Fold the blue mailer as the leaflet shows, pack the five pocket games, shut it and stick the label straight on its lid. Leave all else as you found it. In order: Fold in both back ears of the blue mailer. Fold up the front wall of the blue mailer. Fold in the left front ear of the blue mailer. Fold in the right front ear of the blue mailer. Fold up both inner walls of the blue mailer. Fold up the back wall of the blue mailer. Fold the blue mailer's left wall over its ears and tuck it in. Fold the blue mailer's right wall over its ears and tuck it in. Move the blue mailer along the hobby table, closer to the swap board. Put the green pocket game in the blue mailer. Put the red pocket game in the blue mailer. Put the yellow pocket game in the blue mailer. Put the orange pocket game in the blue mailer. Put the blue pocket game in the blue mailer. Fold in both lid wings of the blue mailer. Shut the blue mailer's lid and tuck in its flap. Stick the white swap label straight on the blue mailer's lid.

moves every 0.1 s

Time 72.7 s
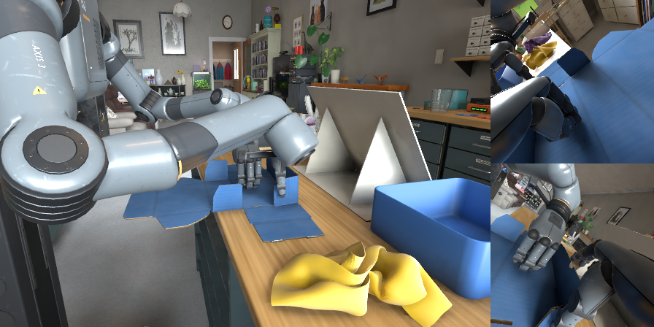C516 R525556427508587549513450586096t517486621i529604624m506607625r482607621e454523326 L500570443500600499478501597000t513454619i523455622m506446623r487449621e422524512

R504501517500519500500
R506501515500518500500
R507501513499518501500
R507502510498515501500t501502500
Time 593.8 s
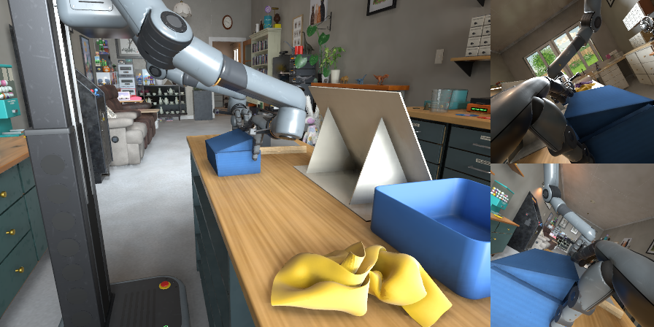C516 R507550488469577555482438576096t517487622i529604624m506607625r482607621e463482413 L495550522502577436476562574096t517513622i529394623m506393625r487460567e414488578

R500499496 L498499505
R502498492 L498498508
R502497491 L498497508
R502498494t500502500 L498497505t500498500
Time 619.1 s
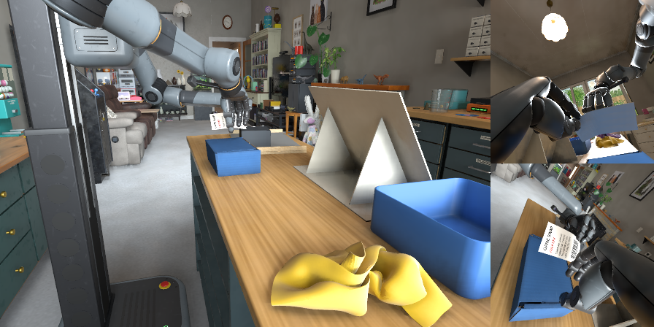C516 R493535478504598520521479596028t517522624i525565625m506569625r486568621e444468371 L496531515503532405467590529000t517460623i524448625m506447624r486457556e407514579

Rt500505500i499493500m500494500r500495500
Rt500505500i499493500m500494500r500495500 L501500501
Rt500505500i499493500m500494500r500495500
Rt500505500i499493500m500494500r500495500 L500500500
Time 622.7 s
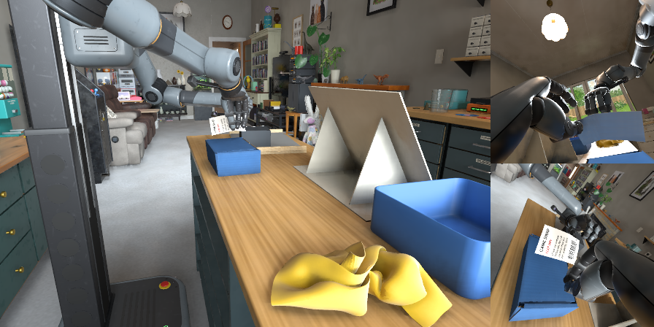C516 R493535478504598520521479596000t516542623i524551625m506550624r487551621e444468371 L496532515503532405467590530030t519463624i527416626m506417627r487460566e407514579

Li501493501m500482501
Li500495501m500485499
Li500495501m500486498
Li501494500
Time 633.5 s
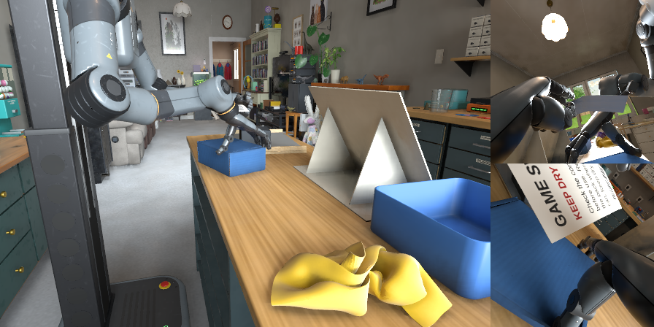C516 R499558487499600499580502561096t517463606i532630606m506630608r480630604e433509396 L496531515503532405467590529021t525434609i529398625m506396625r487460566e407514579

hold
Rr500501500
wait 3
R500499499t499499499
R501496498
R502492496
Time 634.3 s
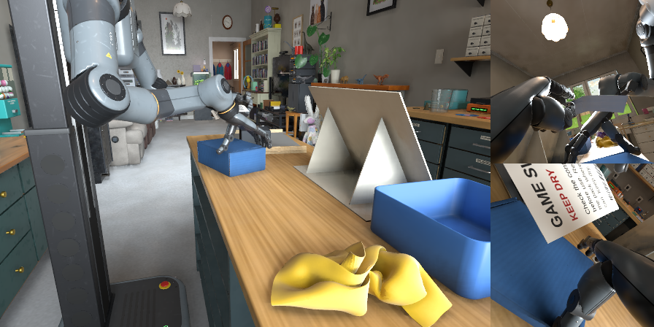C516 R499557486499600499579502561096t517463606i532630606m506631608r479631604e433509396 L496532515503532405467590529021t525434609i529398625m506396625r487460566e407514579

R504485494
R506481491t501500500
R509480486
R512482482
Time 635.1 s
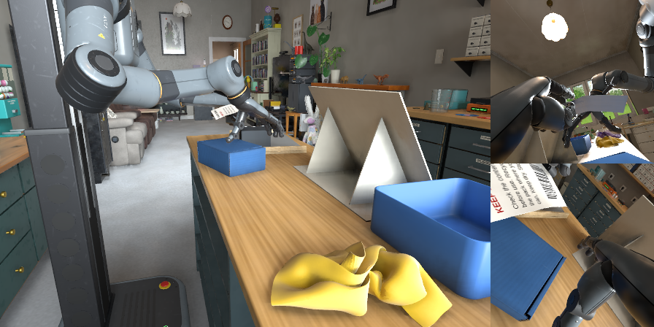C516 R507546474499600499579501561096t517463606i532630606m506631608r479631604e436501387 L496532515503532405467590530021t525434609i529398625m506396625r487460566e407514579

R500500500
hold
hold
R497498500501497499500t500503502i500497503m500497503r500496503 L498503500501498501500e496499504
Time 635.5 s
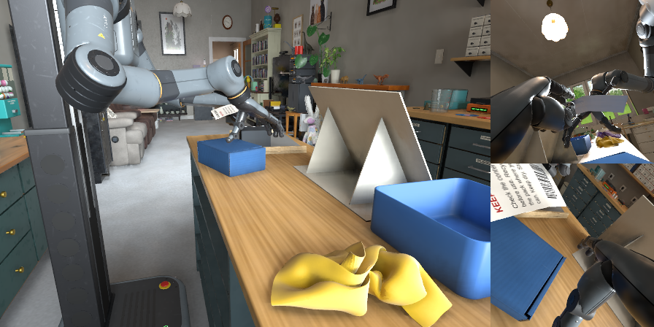C516 R507546475499600499579501561096t517463606i532630606m506631608r479631604e436501387 L496532515503532405467590529021t525434609i529398625m506396625r487460566e407514579

R493496499502493498500t500505503i499495504m500496504r501494505 L496506500501496501500
R491495499503492498500t500505503m500495504r501494505 L495508501501494501500
R492495499503492497500t499504505i499496504m500495504r501495504 L495507500501494501500
R492496499502492497500t499504505i500497503m500495504r501495504 L495507500502495500500
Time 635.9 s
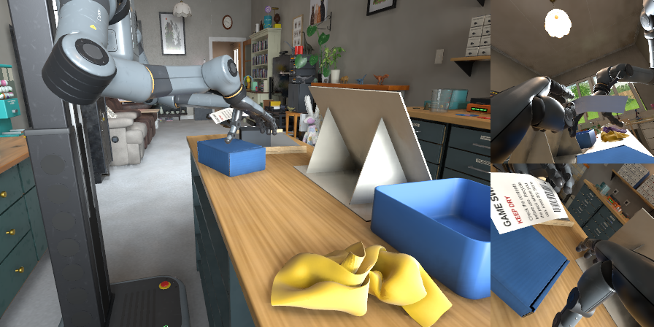C516 R504544474503600503571496570096t517469612i531624611m506625613r480624610e434497383 L494535515510534407463588528021t525434609i529398625m506396625r487460566e402514580

R492496500502492498500t500505505i500496503m500496504r501495504 L496508500502495500500
R492496499503493498500t500505503i499495504m500495504r501495504 L496508500501494501500
R492495499503493497500i499495504m500495504r501495504 L496507500501494501500
R491495499503492498500t500502501m500494504r501495504 L495508501501495500500
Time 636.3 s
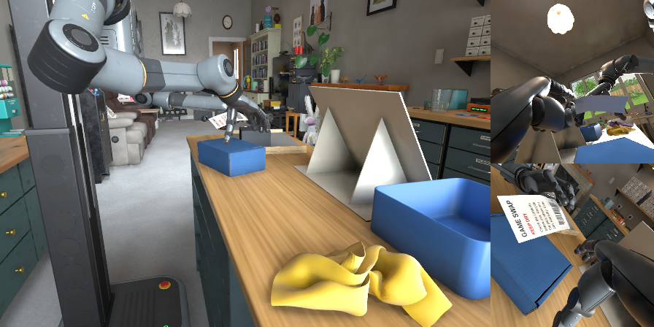C516 R500542474506600508562490578096t517474615i530619616m506619618r481617615e432492379 L492538515518536409460587527021t525434609i529398625m506396625r487460566e396515579

R492496500503492498500i499495504m500495504r501494504 L495508501501495500500
R493498502503491498500i499495503m500494503r501493504 L496507500502494501500
R493500503503490499500t500501500i499494503m500494503r501493503 L496508500502494501500
R493501504503489499500t500497499i499493504m500494503r501494503 L495508500501495501500
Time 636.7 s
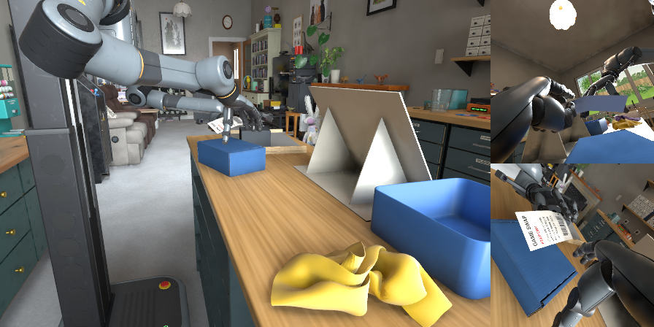C516 R497541475507599513550485585096t517476617i530613619m506611622r482609620e433486375 L491542516525539411457586526021t525434609i529398625m506396625r487460566e391516578

R492501504503488499500t500495497i500496503m500495503r501495502 L495508500501495501500
R492501504503488499500i500496503m500495502r500496501 L495507499501495500500
R493500505503489499500i499494503m500495501r500495500 L496506499501495500500
R493501505503489499500i499493503m500495501r500496500 L498505500
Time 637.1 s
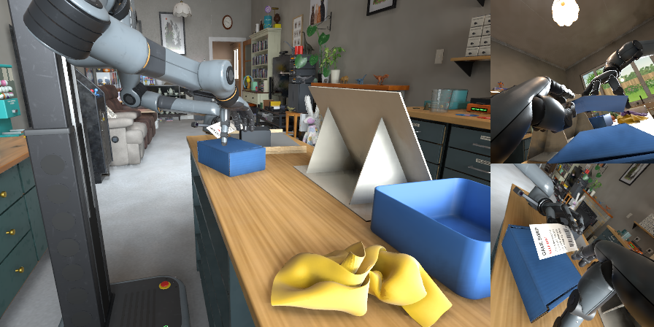C516 R494542477506598518536481592096t517475616i529608623m506606624r482604621e438479373 L489545516531540414455586524021t525434609i529398625m506396625r487460566e386517576

R493501505503489499500i499494502m500495500r500495500
R493501505503489499500m500495500r500495500
R493501505503489499500i500496500m500496499r500495500
Ri500497500m500495500r500495500
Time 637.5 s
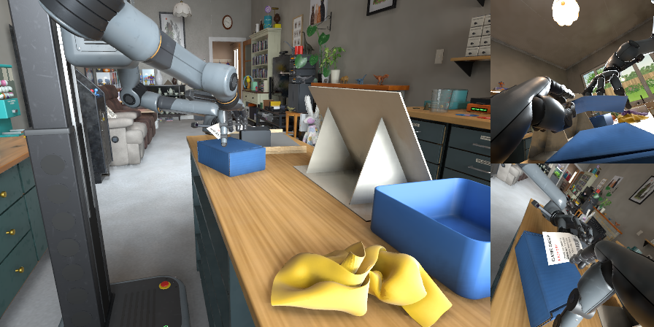C516 R491542480505597524518476595096t517470613i528597626m506599624r483597621e444472372 L489545516531540414454586524021t525434609i529398625m506396625r487460566e385517576

Ri500499499m500495500r500495500
R499499500i500502498m500494500r500495500
R499499500500499500500i500504498m500495500r500495500
R500500500i500504498m500495500r500495500
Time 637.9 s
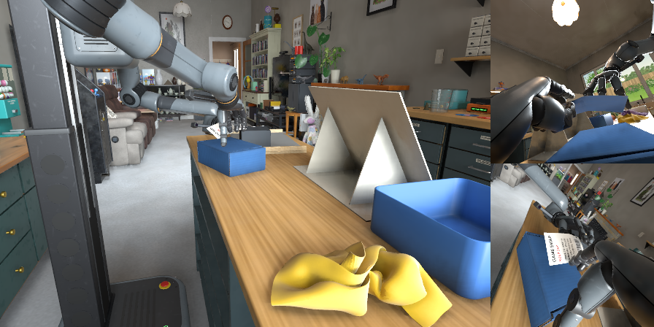C516 R490542480505597524517476595096t517470613i528594627m506593624r483592621e445471372 L489545516531540414454586524021t525434609i529398625m506396625r487460566e385517576

Ri500504498m500495500r500495500
Ri501509498m500495500r500495500
Rm500495500r500495500
Rm500495500r500495500
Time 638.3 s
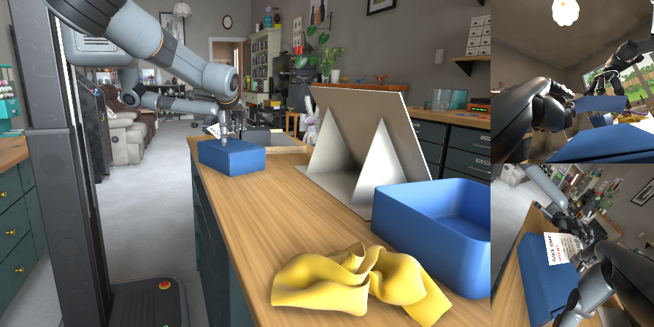C516 R490542480504597524517476596096t517470613i528600625m506587624r484585621e445471372 L489545516531540414454586524021t525434609i529398625m506396625r487460566e385517576

Rm500495500r500495500
Rm500495500r500495500
Rm500495500r500495500
Rm500495500r500495500
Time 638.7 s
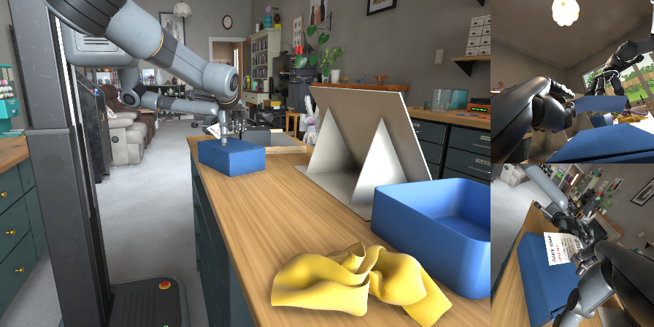C516 R490542480504597524517476596096t517470613i529601625m506581624r485579621e445471372 L489545516531540414454586524021t525434609i529398625m506396625r487460566e385517576

Rm500495500r500495500
Rm500495500r500495500
Rm500495500r500495500
Rm500495500r500495500
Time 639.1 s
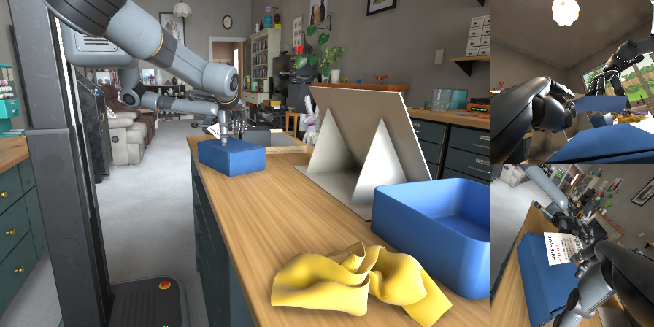C516 R490542480504597524517476596096t517470613i529601625m506574624r485573621e445471372 L489545516531540414454586524021t525434609i529398625m506396625r487460566e385517576

Rm500495500r500495500
Rm500495500r500495500
Rm500495500r500495500
Rm500495500r500495500
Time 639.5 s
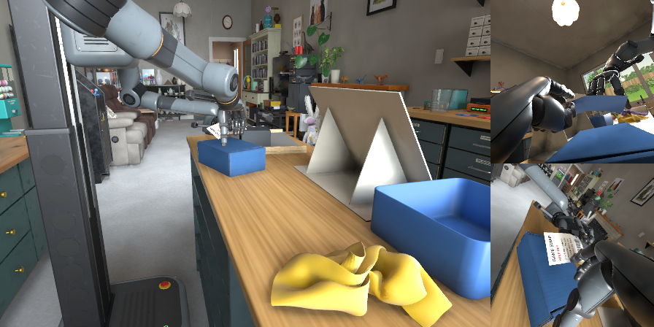C516 R490542480504597524517476596096t517470613i529601625m506568624r486567621e445471372 L489545516531540414454586524021t525434609i529398625m506396625r487460566e385517576

Rm500495500r500495500
Rm500495500r500495500
Rm500495500r500495500
Rm500495500r500495500
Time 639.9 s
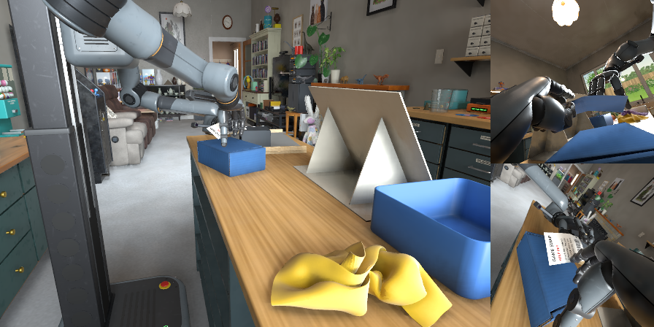C516 R490542480504597524517476596095t517470613i529601625m506563624r486561621e445471372 L489545516531540414454586524021t525434609i529398625m506396625r487460566e385517576

Rm500495500r500495500
Rm500495500r500495500
Rm500495500r500495500
Rm500495500r500495500
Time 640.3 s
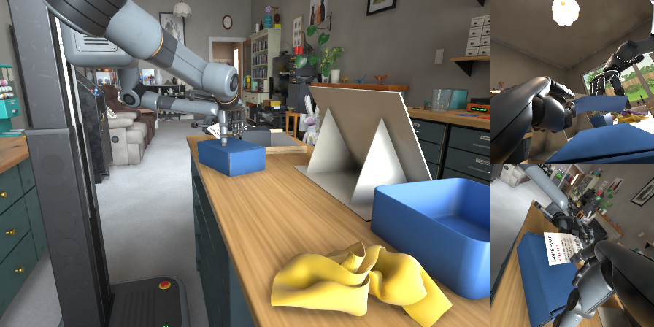C516 R490542480504597524517476596092t517470613i529601625m506556625r487554621e445471372 L489545516531540414454586524021t525434609i529398625m506396625r487460566e385517576

Rm500495500
Rt500504502i500498500m500499499r499514500
Rt499500500i500501500m500499500r498518500
Rt500504502i500498499m500498500r500497500
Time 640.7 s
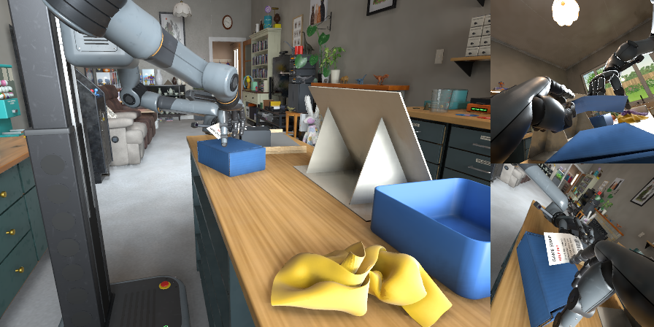C516 R490542480504597524517476596087t517472614i528598626m506553624r486566621e445471372 L489545516531540414454586524021t525434609i529398625m506396625r487460566e385517576

Ri500500499r501494500
Ri500499499r501493499
Ri500502498r500495499
Ri500504498r501494500
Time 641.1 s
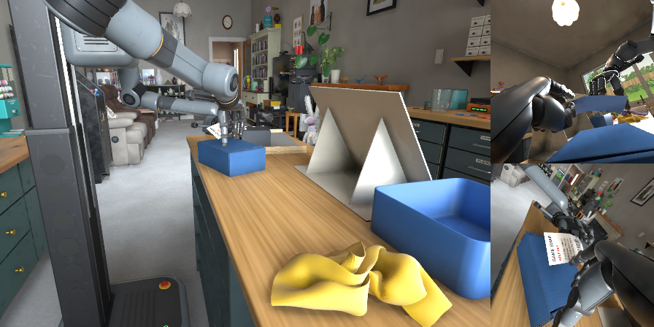C516 R490542480504597524517476596081t517475616i528594627m506551624r487556621e445471372 L489545516531540414454586524021t525434609i529398625m506396625r487460566e385517576

Ri501506498r500495500
Rt499508504i500499500m500496498r498517500
Rt499523509i499489501m500492495
Rt500536511i499482502m500489494
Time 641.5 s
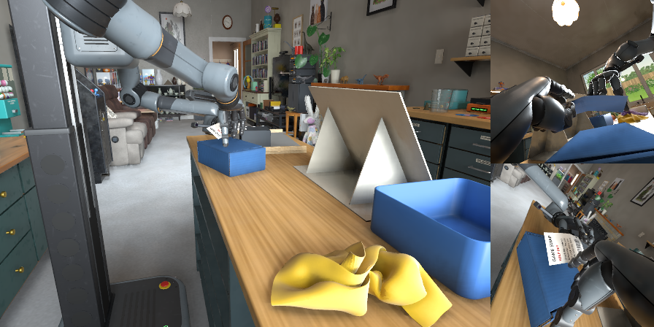C516 R490542480504597524517476596060t516489622i527584628m506545621r486568621e445471372 L489545516531540414454586524021t525434609i529398625m506396625r487460566e385517576

Rt501492496i501509497m500504502r501494500
Rt501486494i502517496r501494500
Rt500488497i502517496r501494500
Rt500498500i501509497r501494499
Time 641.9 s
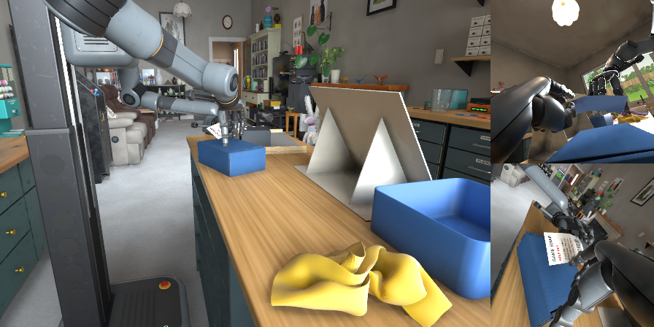C516 R490542480504597524517476596072t517483620i528592627m506550624r486563621e445471372 L489545516531540414454586524021t525434609i529398625m506396625r487460566e385517576

Rt500492496i501505497
Rt500495497r501494500
Rt500503501i501507498r500495500
Rt500498499r500495500
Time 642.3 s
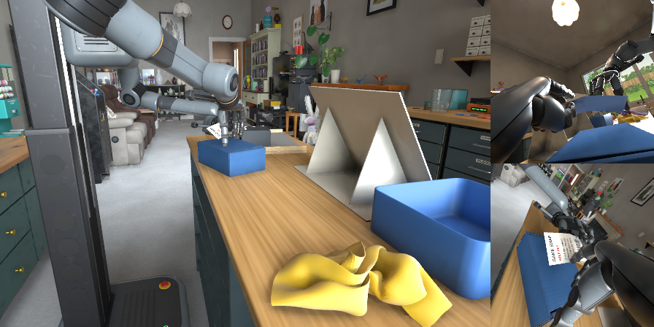C516 R490542480504597524517476596078t517480618i528598625m506551624r487556621e445471372 L489545516531540414454586524021t525434609i529398625m506396625r487460566e385517576

Rt500495498r500495500
hold
Rt500497498
Rt500500499
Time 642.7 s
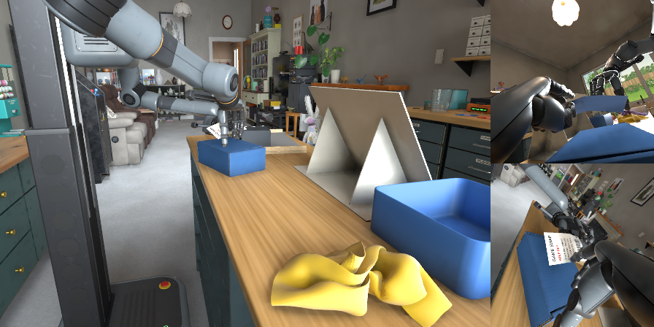C516 R490542480504597524517476596084t517476617i529602625m506551624r487552621e445471372 L489545516531540414454586524021t525434609i529398625m506396625r487460566e385517576

Rt500501500
Rt500504501
Rt500505502
L499502501500499500500
Rt500505503 L498506502500498500500e498499501
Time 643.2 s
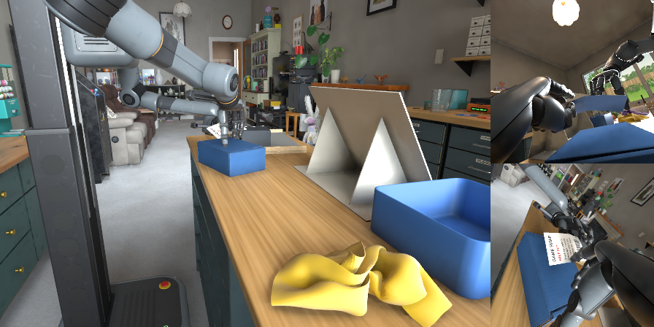C516 R490542480504597524517476596079t517481618i529602625m506551624r487551621e445471372 L489546516532540414454586523021t525434609i529398625m506396625r487460566e385517576

L497510503500498500500
Rt500504503 L498511503
Rt500505502 L498510502500499500500
Rt500506502 L500509501
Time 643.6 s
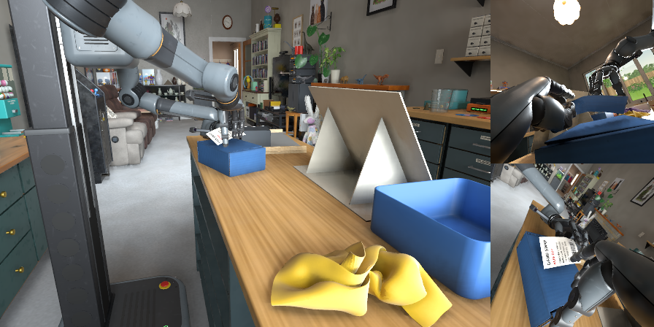C516 R490542480504597524517476596074t517486621i529602625m506551624r487551621e445471372 L488550517534540415454586522021t525434609i529398625m506396625r487460566e385517575

Rt500506502 L500507500
Rt500508502 L500505500
Rt500501500 L500504500
Rt500499500
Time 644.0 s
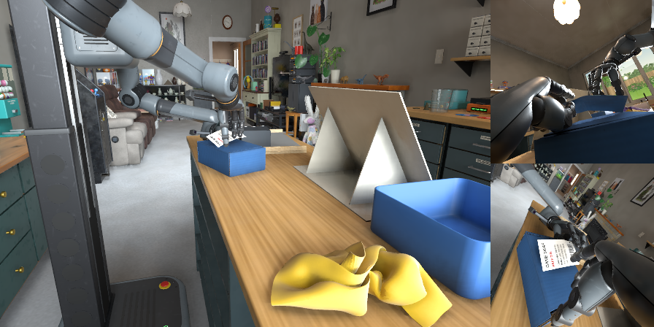C516 R490542480504597524517476596068t517493623i529602625m506551624r487551621e445471372 L488552517534540415454586522020t525433609i529398625m506396625r487460566e385518574

Rt500498500
Rt500505500
hold
Rt500506500
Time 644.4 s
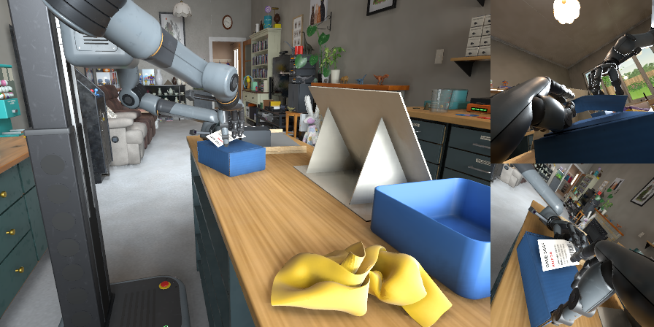C516 R490542480504597524517476596064t517496624i529602625m506551624r487551621e445471372 L488552517534541415454586523020t525433609i529398625m506396625r487460566e385518574

hold
Rt500499500i500501500m500508503r500503501
Rt500494500i500503499m500526505r499511503
Rt500492499i500503499m500538503r497534504
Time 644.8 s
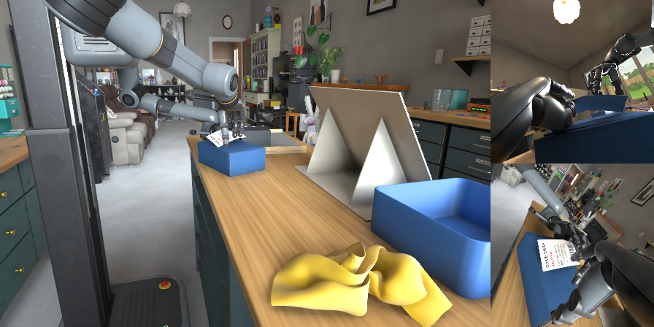C516 R490542480504597524517476596070t517495624i529604624m506560627r487555622e445471372 L488552517534541415454586523020t525433609i529398625m506396625r487460566e385518574

Rt500492498i500502499m500543498r496545501
Rm500529497r496542497
hold
Rm500509498
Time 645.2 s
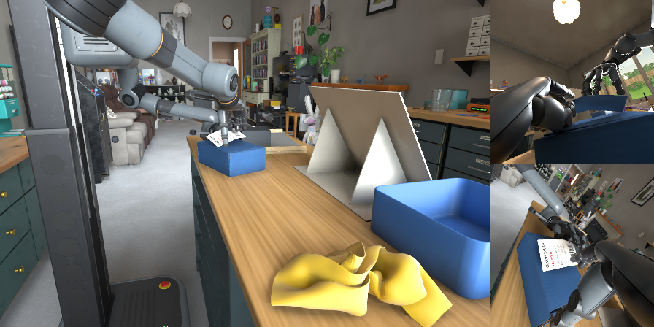C516 R490542480504597524517476596096t517488622i529602625m506603626r482605622e445471372 L488552517534541415454586523020t525433609i529398625m506396625r487460566e385518574

Rt500499500
Rr500501499
hold
hold
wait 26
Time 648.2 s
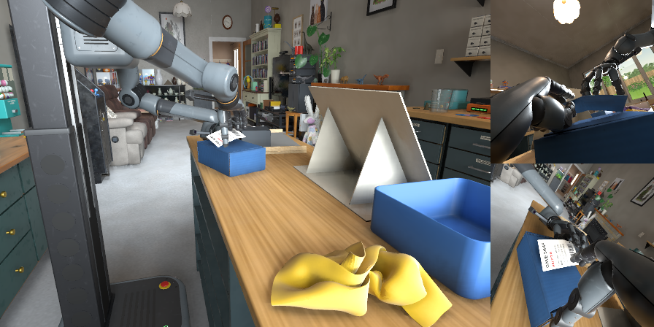C516 R490542480504597524517476596096t517487622i529602625m506607625r482607621e445471372 L488552517534541415454586523020t525433609i529398625m506396625r487460566e385518574

R499499503499499500500t500511502i500497500m500495500r500495500
R498498505498498500500i500497500
R496497505498497501500t500510502i500497500r500495500
R495497505498497501500t500505500i500501498m500495500r500495500
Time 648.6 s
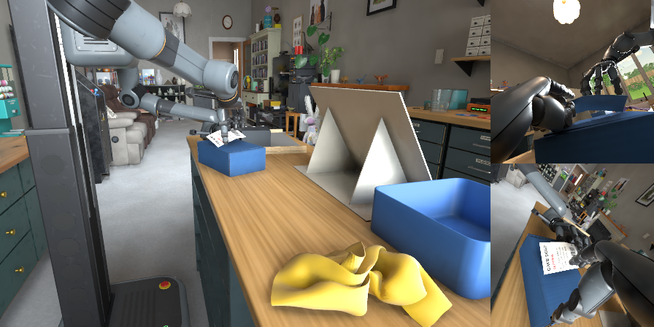C516 R489541482503598521514478597084t517498624i528595627m506603625r483601621e446472373 L488552517534541415454586523020t525433609i529398625m506396625r487460566e385518574

R494498506498498500500t500504500i500503498r500495500
R493498508498498500500m500495500r500495500
R491498511498497501500t500504500i500498499m500495500r500495500
R490498514498496501500t500504500i500496500m500495500r500495500
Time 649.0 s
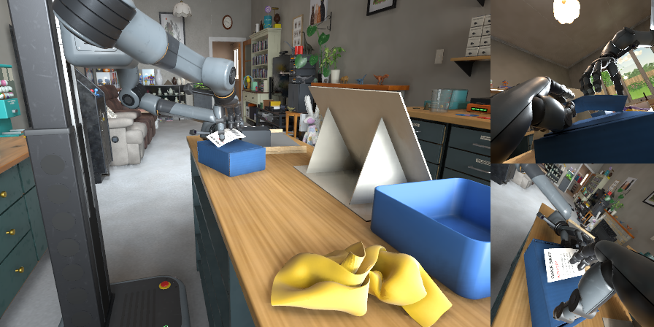C516 R485540486502598518510482598077t517502624i528595625m506596625r483595621e447475375 L488552517534541415454586523020t525433609i529398625m506396625r487460566e385518574

R489499516498497500500t500504500i500495500m500495500r500495500
R488499518t500504500i500495500m500495500r500495500
R487501518t500504500i500495500m500495500r500495500
R488503517t500504500i500495500m500495500r500495500
